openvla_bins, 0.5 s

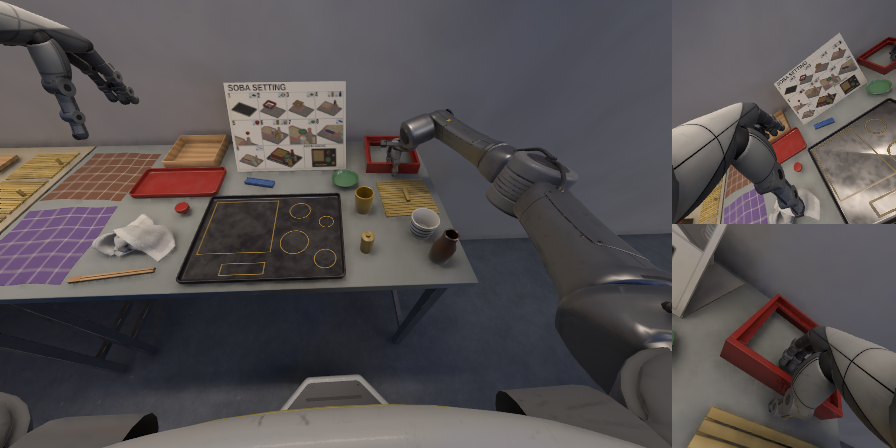R 215 -219 895, 0 64 77, 3 -77 64, 53, tips 13 16 134, 25 85 135, 6 85 135, -11 86 131. L -377 -185 384, 0 64 77, 5 77 -64, 104, tips 9 10 133, 25 -112 135, 6 -113 135, -11 -113 131. Base. Head -3 50. Camera 1390, 0 -64 -77

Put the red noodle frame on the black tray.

128 128 128 128 128 128 90 129 133 128 128 121 128 128 121 128 128 121 128 128 128 128 128 128 128 255 128 128 128 128 128 128 128 128 128 128 128 128 128 128 128 128 128
